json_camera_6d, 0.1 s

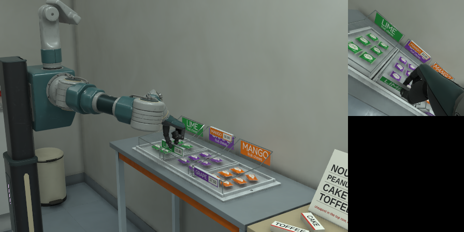R -3 114 1913, 1 96 26, 84 -15 52, 0, tips 15 35 124, 16 56 126, 7 44 69, -10 41 61, -21 40 56. Base. Camera 713, -1 -96 -26
{"arm": {"position": [-0.003, 0.114, 1.913], "rotation": [-0.541, -0.216, 0.813, 0.841, -0.151, 0.520], "gripper": 0.000, "thumb": [0.015, 0.035, 0.124], "index": [0.016, 0.056, 0.126], "middle": [0.007, 0.044, 0.069], "ring": [-0.010, 0.041, 0.061], "little": [-0.021, 0.040, 0.056]}, "base": [0.000, 0.000, 0.000]}

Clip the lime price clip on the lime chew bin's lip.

{"arm": {"position": [-0.028, 0.103, 1.952], "rotation": [-0.541, -0.215, 0.813, 0.841, -0.150, 0.520], "gripper": 0.000, "thumb": [0.015, 0.039, 0.123], "index": [0.016, 0.052, 0.125], "middle": [0.007, 0.044, 0.069], "ring": [-0.010, 0.041, 0.061], "little": [-0.021, 0.040, 0.056]}, "base": [0.000, 0.000, 0.000]}
